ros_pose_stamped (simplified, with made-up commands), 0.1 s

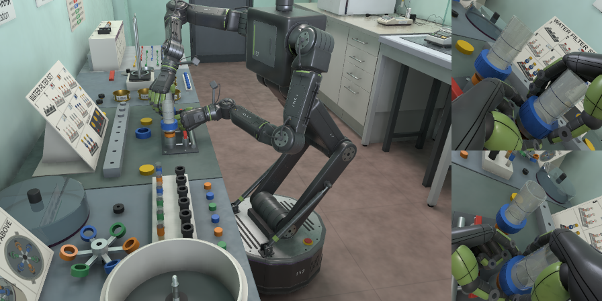R 461 -82 888, 0 0 -100, 73 68 0, 51, tips 15 11 124, 21 78 126, 4 75 125, -12 67 122, -27 69 109. L 452 -79 859, 61 -76 -22, -78 -63 1, 28, tips 15 -19 124, 15 -79 125, 6 -45 63, -10 -43 56, -22 -42 51. Base. Camera 822 1194 1409, -38 -80 -47, -90 43 1
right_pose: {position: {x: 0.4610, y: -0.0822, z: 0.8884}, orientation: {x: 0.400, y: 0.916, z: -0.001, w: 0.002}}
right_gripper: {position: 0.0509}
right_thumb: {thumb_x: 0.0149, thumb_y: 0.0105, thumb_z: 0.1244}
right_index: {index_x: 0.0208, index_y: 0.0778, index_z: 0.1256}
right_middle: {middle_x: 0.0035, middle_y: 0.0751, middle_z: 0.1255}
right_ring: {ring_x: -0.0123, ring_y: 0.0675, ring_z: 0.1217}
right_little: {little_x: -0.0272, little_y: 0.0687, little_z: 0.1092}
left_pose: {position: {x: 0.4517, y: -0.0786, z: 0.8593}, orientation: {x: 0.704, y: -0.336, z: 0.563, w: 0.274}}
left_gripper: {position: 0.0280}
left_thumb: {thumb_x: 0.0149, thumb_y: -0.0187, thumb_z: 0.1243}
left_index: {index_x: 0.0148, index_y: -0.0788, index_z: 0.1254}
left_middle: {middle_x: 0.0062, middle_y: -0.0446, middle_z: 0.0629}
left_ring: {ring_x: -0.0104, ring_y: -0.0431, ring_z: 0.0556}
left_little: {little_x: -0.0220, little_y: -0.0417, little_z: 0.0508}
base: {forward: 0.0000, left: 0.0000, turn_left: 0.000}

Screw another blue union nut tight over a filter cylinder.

right_pose: {position: {x: 0.4608, y: -0.0828, z: 0.8864}, orientation: {x: 0.541, y: 0.841, z: -0.001, w: 0.001}}
right_gripper: {position: 0.0363}
right_thumb: {thumb_x: 0.0173, thumb_y: 0.0463, thumb_z: 0.1165}
right_index: {index_x: 0.0201, index_y: 0.0574, index_z: 0.1216}
right_middle: {middle_x: 0.0049, middle_y: 0.0603, middle_z: 0.1217}
right_ring: {ring_x: -0.0123, ring_y: 0.0674, ring_z: 0.1217}
right_little: {little_x: -0.0271, little_y: 0.0690, little_z: 0.1091}
left_pose: {position: {x: 0.4517, y: -0.0786, z: 0.8593}, orientation: {x: 0.704, y: -0.335, z: 0.563, w: 0.273}}
left_gripper: {position: 0.0128}
left_thumb: {thumb_x: 0.0160, thumb_y: -0.0345, thumb_z: 0.1214}
left_index: {index_x: 0.0167, index_y: -0.0605, index_z: 0.1225}
left_ring: {ring_x: -0.0107, ring_y: -0.0434, ring_z: 0.0554}
left_little: {little_x: -0.0216, little_y: -0.0417, little_z: 0.0508}
